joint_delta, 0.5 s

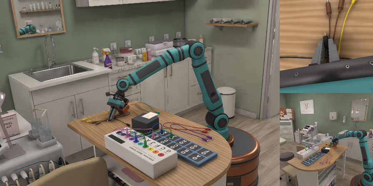R joints 26 15 99 29 37 130, 837 -311 17, 59 4 -81, 7 -100 0, 12. Base. Camera 1858 1048 740, -65 -69 -32, -71 70 -6

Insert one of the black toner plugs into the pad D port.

R501488468479543531488 B500500500
